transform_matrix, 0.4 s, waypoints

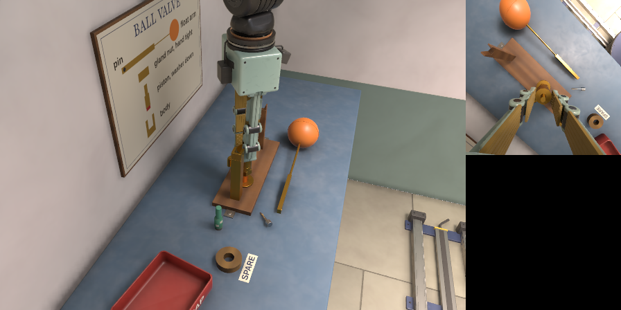R 782 -486 122, 0 0 -100, -60 80 0, 38. Camera 596 175 645, 24 -74 -63, -95 -32 2
matrix: -0.803 -0.596 0.000 0.782 -0.596 0.803 -0.001 -0.486 0.000 -0.001 -1.000 0.122; gripper: 0.038

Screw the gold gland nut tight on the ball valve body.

matrix: -0.814 -0.581 0.000 0.782 -0.581 0.814 -0.001 -0.486 0.000 -0.001 -1.000 0.123; gripper: 0.053
